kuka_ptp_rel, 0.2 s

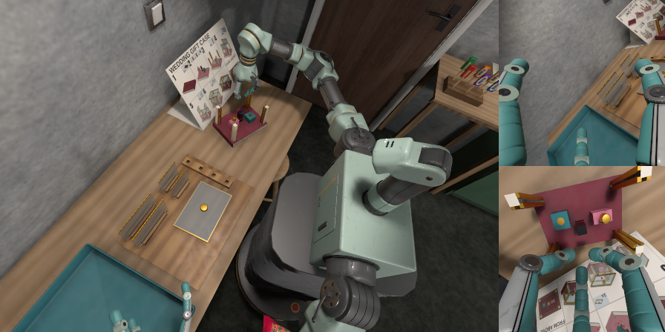R joints 84 70 -67 92 -136 133 141, 455 -465 170, 2 8 -100, 97 22 4, 22, tips 0 -19 146, 17 10 147, -17 9 147. L joints 19 46 32 119 -103 87 -142, 458 337 322, 68 -73 -7, -73 -68 -10, 142, tips 0 82 147, 71 -41 147, -71 -41 147. Torso joints 280. Camera 332 302 928, 1 -50 -86, -96 -24 13

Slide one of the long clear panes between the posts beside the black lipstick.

R: PTP_REL {A1 -0.74, A2 -2.22, A3 1.27, A4 1.15, A5 2.62, A6 -1.91, A7 -2.89}
R: GRIP(22.4)
